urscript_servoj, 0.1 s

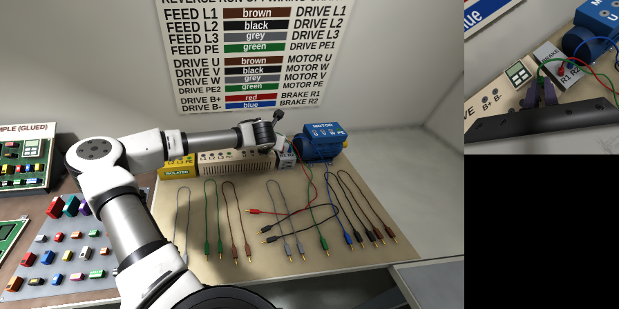R joints -41 97 97 115 127 53 117, 809 -200 119, 64 -33 -70, -46 -89 -1, 11. Torso joints 663. Base. Head -6 43. Camera 252 -8 608, 72 -7 -69, -10 -100 0
servoj([-0.7075, 1.6909, 1.6917, 2.0088, 2.2170, 0.9295, 2.0448])
rq_move(229)
set_torso([0.663])
set_base([0.000, 0.000, 0.0000])
set_head([-0.0988, 0.7586])

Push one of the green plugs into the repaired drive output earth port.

servoj([-0.7058, 1.6784, 1.7038, 2.0106, 2.2381, 0.9276, 2.0348])
rq_move(254)
